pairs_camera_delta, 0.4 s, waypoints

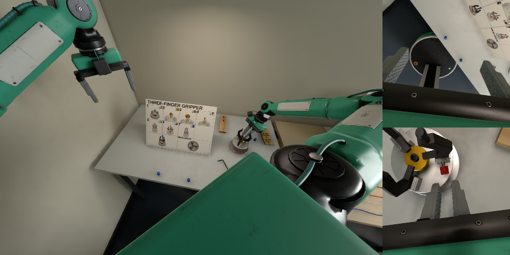R 347 46 818, -41 72 56, -32 -69 65, 17. L -258 -118 429, 0 68 73, 82 -41 39, 110. Base. Camera 703, 0 -68 -73

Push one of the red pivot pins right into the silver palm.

R: position x=-1 y=-1 z=+0 | L: position x=+0 y=+0 z=+0 rotation rx=+0.1 ry=+0.0 rz=+0.0 | base forward=+0 left=+0 turn_left=+0.0
